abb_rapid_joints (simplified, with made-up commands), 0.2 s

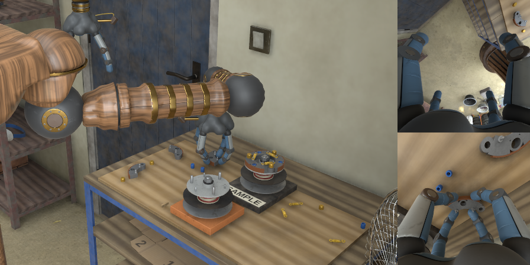R joints 46 90 -104 89 90 -76 54, 747 -293 38, 0 0 -100, 98 -19 0, 41, tips 0 -31 178, 35 0 179, -1 29 177, -34 1 179. L joints 45 101 -79 103 -77 98 -30, 665 187 312, 0 0 -100, 0 -100 0, 195, tips 0 110 179, 110 0 179, 0 -110 179, -110 0 179. Torso joints 299. Camera -689 -1043 900, 79 44 -43, 50 -87 2
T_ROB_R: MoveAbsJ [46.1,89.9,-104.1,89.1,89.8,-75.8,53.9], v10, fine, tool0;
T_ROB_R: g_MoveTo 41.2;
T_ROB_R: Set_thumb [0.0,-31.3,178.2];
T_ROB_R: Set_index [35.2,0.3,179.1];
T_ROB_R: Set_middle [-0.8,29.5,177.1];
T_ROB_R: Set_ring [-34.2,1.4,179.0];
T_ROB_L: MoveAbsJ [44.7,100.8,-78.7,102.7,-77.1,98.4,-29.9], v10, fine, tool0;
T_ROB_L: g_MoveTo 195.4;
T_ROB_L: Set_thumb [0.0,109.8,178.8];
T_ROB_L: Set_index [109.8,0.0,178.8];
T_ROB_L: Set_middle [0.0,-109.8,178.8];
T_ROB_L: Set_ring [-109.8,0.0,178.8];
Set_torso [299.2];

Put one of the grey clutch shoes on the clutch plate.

T_ROB_R: MoveAbsJ [48.2,92.7,-102.5,92.9,91.9,-77.3,53.4], v200, fine, tool0;
T_ROB_R: g_MoveTo 26.4;
T_ROB_R: Set_thumb [0.0,-25.6,175.7];
T_ROB_R: Set_index [22.5,0.1,174.2];
T_ROB_R: Set_middle [2.1,27.4,176.7];
T_ROB_R: Set_ring [-22.1,-4.4,173.9];
T_ROB_L: MoveAbsJ [44.7,101.4,-78.5,102.6,-76.5,98.5,-30.0], v20, fine, tool0;
Set_torso [293.9];
